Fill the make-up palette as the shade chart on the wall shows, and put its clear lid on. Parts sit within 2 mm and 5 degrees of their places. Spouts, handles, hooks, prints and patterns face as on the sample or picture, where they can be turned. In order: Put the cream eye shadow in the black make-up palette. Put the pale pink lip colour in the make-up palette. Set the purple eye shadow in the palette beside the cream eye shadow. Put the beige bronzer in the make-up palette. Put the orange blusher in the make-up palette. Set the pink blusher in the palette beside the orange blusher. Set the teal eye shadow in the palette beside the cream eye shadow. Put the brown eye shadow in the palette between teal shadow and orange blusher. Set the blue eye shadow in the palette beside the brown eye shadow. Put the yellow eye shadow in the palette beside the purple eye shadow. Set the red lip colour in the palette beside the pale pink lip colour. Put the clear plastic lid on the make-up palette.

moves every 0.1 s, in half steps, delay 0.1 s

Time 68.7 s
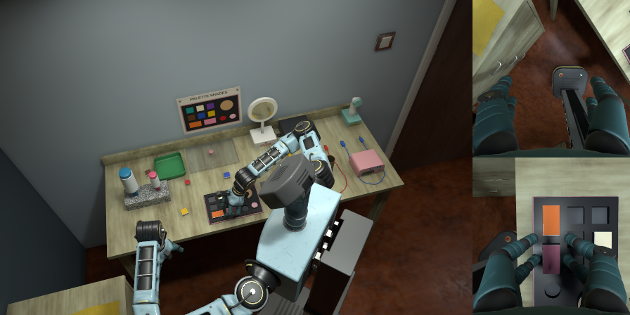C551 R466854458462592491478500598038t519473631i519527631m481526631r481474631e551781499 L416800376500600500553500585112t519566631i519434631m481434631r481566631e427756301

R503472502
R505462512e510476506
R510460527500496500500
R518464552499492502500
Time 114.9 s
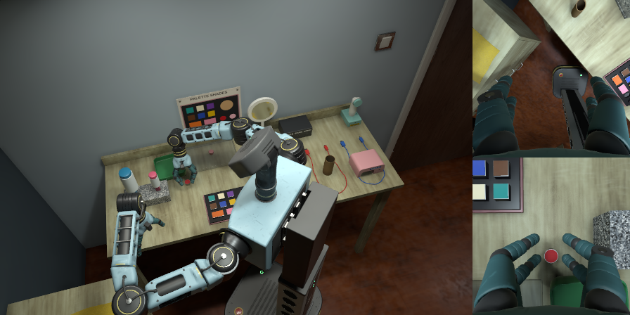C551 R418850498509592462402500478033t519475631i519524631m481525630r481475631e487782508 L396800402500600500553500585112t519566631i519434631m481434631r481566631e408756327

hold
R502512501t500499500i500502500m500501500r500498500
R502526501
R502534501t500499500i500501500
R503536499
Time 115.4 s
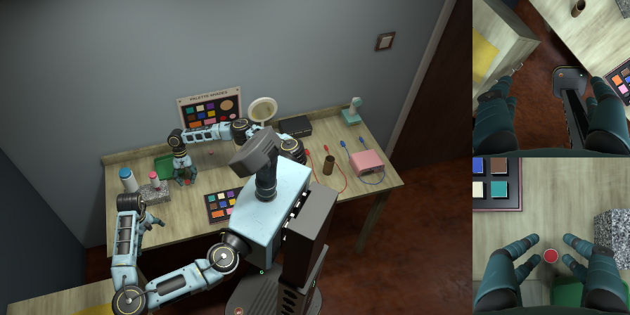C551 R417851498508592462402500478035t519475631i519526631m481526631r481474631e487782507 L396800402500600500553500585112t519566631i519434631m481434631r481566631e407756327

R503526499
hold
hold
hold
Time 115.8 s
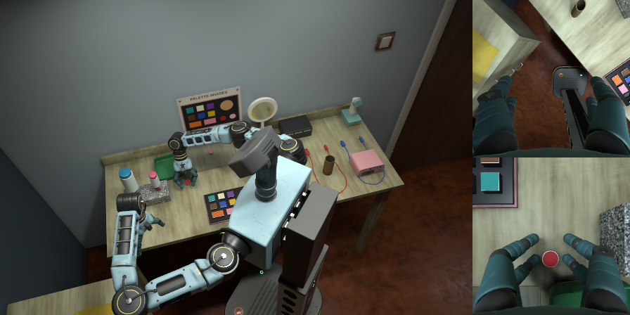C551 R417856498508592462402500478035t519474631i519526631m481526631r481474631e486785505 L396800402500600500553500585112t519566631i519434631m481434631r481566631e407756327

hold
Rt500505500i500495500m500496500r500504500
hold
Rt500505500i500495500r500504500
Rm500497501r500504501
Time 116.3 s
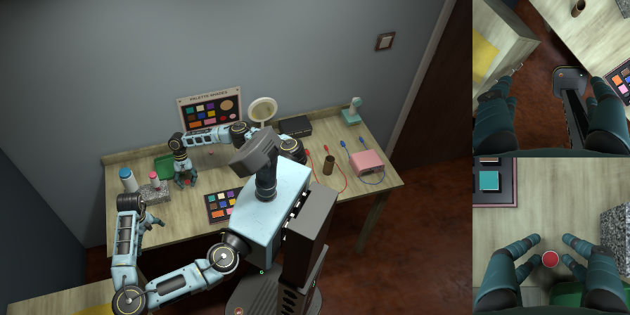C551 R417856498508592462402500478029t519478631i519523631m481524630r481476631e486785505 L396800402500600500553500585112t519566631i519434631m481434631r481566631e407756327

Rt500504499i500494498m500495499r500506499
Rt500501500i500499500m500498500r500502500
R504496500t500499500m500499500
R504482500
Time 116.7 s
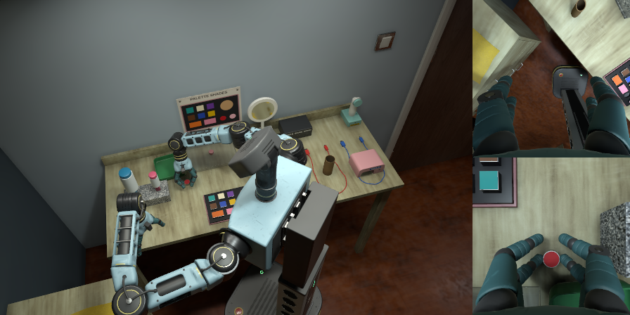C551 R417856498508592462402500478020t519481631i519518630m481521631r481479631e486785505 L396800402500600500553500585112t519566631i519434631m481434631r481566631e407756327

R505464499t500499500r500501500
R514448492500498500500m500498500
R528442484500494500500r500502500
R557450470500488500500e556478551
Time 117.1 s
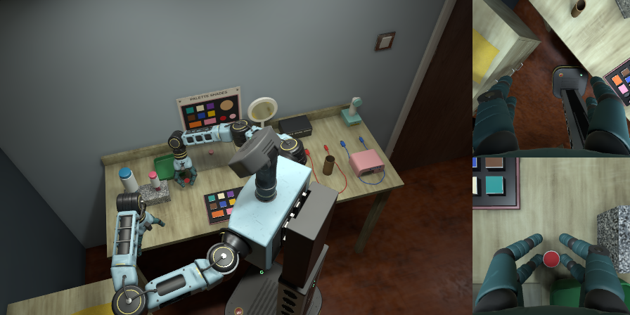C551 R418852498508592462402500478023t519480631i519520631m481521631r481479631e487783507 L396800402500600500553500585112t519566631i519434631m481434631r481566631e407756327

R585462457498482499500m500498500
R610476442498478499500
R627486433498474499500m500497500
R636494426498472499500r500502500
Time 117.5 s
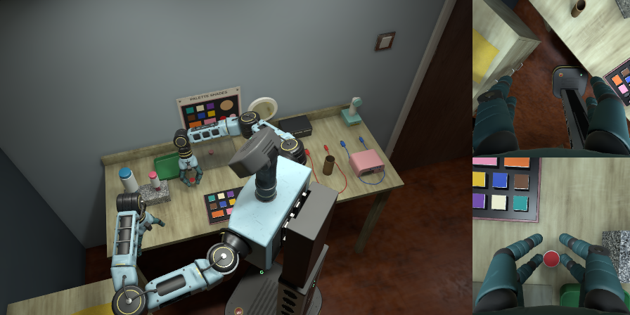C551 R427846493511593464404500471023t519480631i519520631m481521631r481479631e497780516 L396800402500600500553500585112t519566631i519434631m481434631r481566631e408756327

R638496425498470499500e586494536
R639498424497470498500r500503499
R639500424498470496500m500497499r500503499
R640500422498470496500
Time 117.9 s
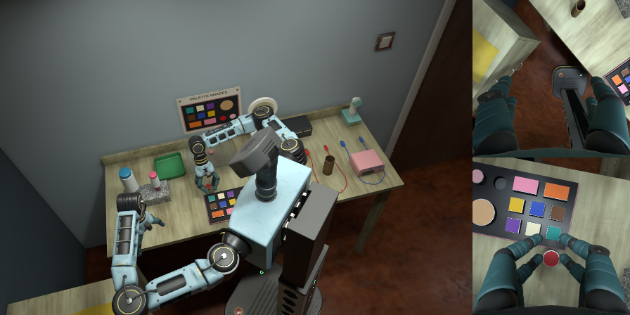C551 R448845482515593466410499457023t519480631i519520631m481520632r481479632e512780522 L396800402500600500553500585112t519566631i519434631m481434631r481566631e407756327

R640500422498470496500r500503499
R639500424498470499500
R634504425498470499500e552496507
R620512433498474499500m500497498
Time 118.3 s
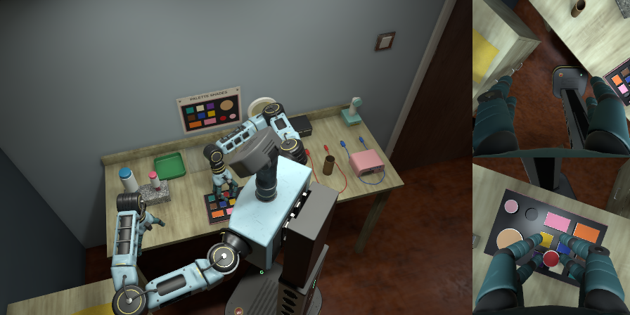C551 R469845470521592468417500444023t519480631i519520631m481520632r481479631e523780525 L396800402500600500553500585112t519566631i519434631m481434631r481566631e407756327

R599518444498478496500r500504499
R571522462498484496500
R544522477
hold
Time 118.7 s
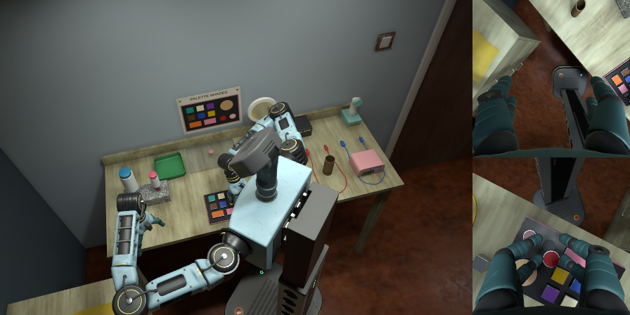C551 R485847462525592471425500434023t519480631i519520631m481520631r481479631e529780525 L397800402500600500553500585112t519566631i519434631m481434631r481566631e407756327

hold
hold
Rm500497500
hold
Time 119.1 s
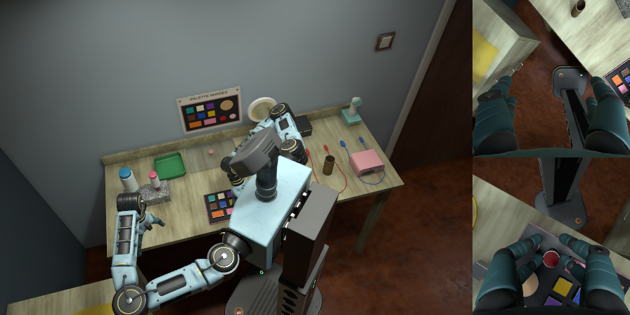C551 R487849460527592471426500433023t519480631i519520631m481520631r481479631e529781525 L396800402500600500553500585112t519566631i519434631m481434631r481566631e407756327

hold
hold
R501508498
R499514497m500496499
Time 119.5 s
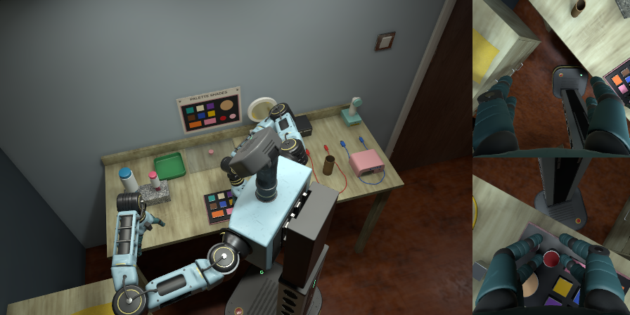C551 R487849460527592471426500433023t519480631i519520631m481521631r481480631e529781525 L396800402500600500553500585112t519566631i519434631m481434631r481566631e407756327

R499520497r500504498
R501520498
R503516499r500504499
R503514499
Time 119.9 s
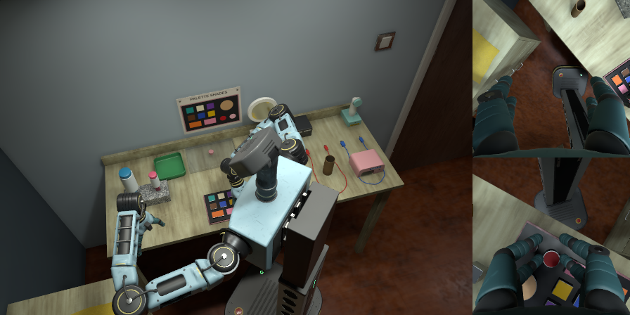C551 R487852460527592471426500433023t519480631i519520631m481521631r481480631e528782524 L396800402500600500553500585112t519566631i519434631m481434631r481566631e407756327

hold
hold
hold
hold
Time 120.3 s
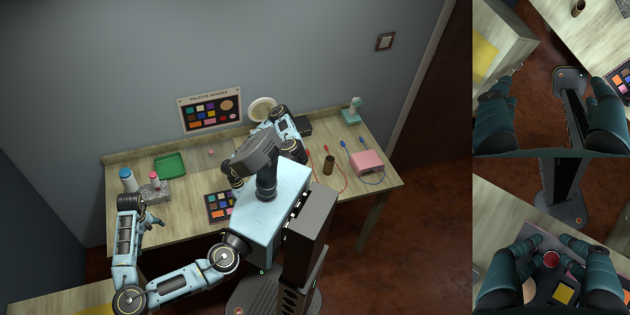C551 R487853460527592471426500433023t519480631i519520631m481521631r481480631e528783524 L396800402500600500553500585112t519566631i519434631m481434631r481566631e407756327

Rm500495499
Rt500495500i500506500m500502499r500498499
Rm500503499r500497499
Rm500504499r500496499
